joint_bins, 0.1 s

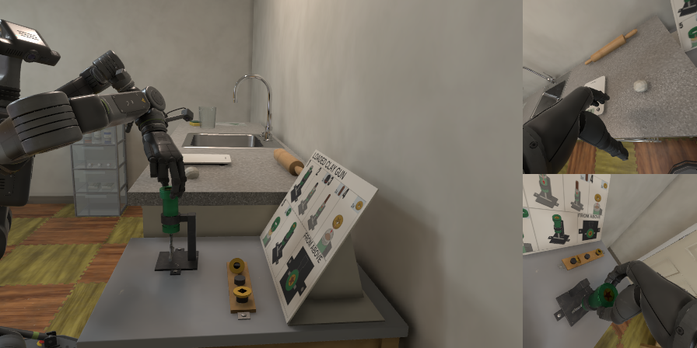R joints 149 70 -124 122 79 -116 123, 399 -421 186, 0 -1 -100, 12 -99 1, 45, tips 16 14 125, 24 74 125, 7 75 126, -10 42 56, -22 42 51. L joints 131 18 -84 107 87 -96 89, 436 -12 283, 0 0 -100, -100 0 0, 96, tips 15 12 123, 21 -106 124, 4 -106 125, -13 -107 122, -28 -104 102. Torso joints 178. Camera 157 -1300 437, 47 85 -23, 88 -48 3

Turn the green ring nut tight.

130 135 130 133 122 134 111 128 128 127 128 128 129 128 128 129 128 128 128 128 128 128 128 128 128 128 128 128 128 128 255 128 128 128 128 128 128 128 128 128 128 128 128 128 128 128 128
